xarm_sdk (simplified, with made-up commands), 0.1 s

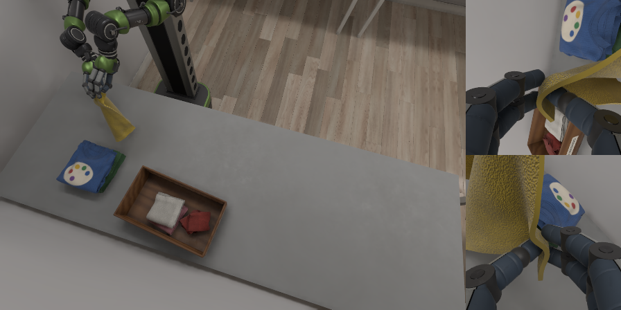R 495 -29 999, 87 23 -43, 47 -64 60, 0, tips 0 -8 147, 12 7 148, -12 6 147. L 546 102 1131, 87 -15 -48, -49 -4 -87, 0, tips 0 9 146, 12 -7 147, -12 -7 147. Base. Camera 887 732 1835, -33 -9 -94, -28 96 1
right.set_servo_cartesian([494.7, -29.2, 998.8, 125.8, -41.9, 79.0])
right.set_gripper_position(0)
right.move_thumb(0.0, -8.0, 146.6)
right.move_index(11.5, 6.9, 147.9)
right.move_middle(-11.5, 5.9, 147.5)
left.set_servo_cartesian([546.0, 101.6, 1131.1, -118.7, -6.2, -96.4])
left.set_gripper_position(0)
left.move_thumb(0.0, 8.9, 146.2)
left.move_index(11.5, -7.4, 147.4)
left.move_middle(-11.5, -7.0, 147.5)
base.move(0.0, 0.0, 0.0)

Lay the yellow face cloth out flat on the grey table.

right.set_servo_cartesian([498.3, -43.5, 1011.0, 124.1, -37.4, 82.6])
right.move_thumb(0.0, 12.1, 136.3)
right.move_index(11.5, -9.3, 140.4)
right.move_middle(-11.5, -8.1, 140.9)
left.set_servo_cartesian([543.5, 101.5, 1128.3, -118.9, -6.9, -99.8])
left.move_thumb(0.0, -10.2, 136.8)
left.move_index(11.5, 8.5, 140.0)
left.move_middle(-11.5, 7.2, 141.3)
base.move(-0.1, 0.0, 0.0)
